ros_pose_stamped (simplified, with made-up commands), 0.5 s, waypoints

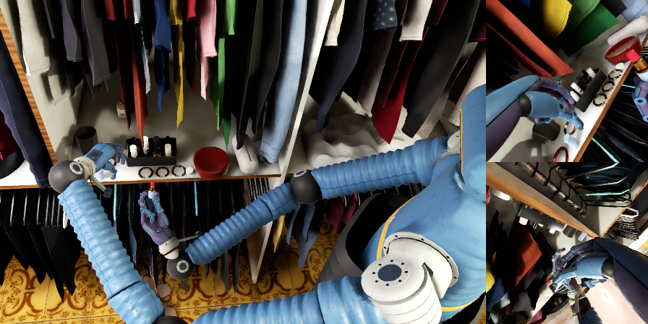R 710 267 984, 38 -24 89, 92 2 -39, 16, tips 16 26 145, 24 56 142, 6 58 143, -9 36 57. L 855 279 1002, 12 -37 -92, -29 87 -39, 36, tips 15 -16 144, 24 -67 142, 6 -67 143, -9 -31 70. Camera 115 751 2058, 34 -55 -77, -79 -61 9
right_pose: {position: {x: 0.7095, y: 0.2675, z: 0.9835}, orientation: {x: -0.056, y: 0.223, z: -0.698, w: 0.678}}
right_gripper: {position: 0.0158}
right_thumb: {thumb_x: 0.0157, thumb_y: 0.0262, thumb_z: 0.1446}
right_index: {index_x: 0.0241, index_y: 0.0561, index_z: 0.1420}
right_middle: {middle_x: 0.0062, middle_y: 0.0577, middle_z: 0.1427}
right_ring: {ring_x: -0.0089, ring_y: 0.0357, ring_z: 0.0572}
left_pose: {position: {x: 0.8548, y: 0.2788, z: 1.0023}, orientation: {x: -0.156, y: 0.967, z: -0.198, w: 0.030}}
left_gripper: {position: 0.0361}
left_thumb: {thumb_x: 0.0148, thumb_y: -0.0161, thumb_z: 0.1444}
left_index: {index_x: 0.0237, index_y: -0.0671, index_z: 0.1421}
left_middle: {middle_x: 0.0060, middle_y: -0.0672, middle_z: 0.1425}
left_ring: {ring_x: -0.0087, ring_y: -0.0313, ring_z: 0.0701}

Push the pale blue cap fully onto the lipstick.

right_pose: {position: {x: 0.7093, y: 0.2676, z: 0.9835}, orientation: {x: -0.056, y: 0.223, z: -0.698, w: 0.678}}
right_gripper: {position: 0.0013}
right_thumb: {thumb_x: 0.0168, thumb_y: 0.0363, thumb_z: 0.1445}
right_index: {index_x: 0.0229, index_y: 0.0506, index_z: 0.1401}
right_middle: {middle_x: 0.0061, middle_y: 0.0513, middle_z: 0.1401}
right_ring: {ring_x: -0.0088, ring_y: 0.0353, ring_z: 0.0575}
left_pose: {position: {x: 0.9376, y: 0.3090, z: 0.9719}, orientation: {x: -0.207, y: 0.942, z: -0.257, w: 0.058}}
left_gripper: {position: 0.0357}
left_thumb: {thumb_x: 0.0148, thumb_y: -0.0160, thumb_z: 0.1444}
left_index: {index_x: 0.0237, index_y: -0.0669, index_z: 0.1428}
left_middle: {middle_x: 0.0060, middle_y: -0.0673, middle_z: 0.1425}
left_ring: {ring_x: -0.0085, ring_y: -0.0315, ring_z: 0.0694}
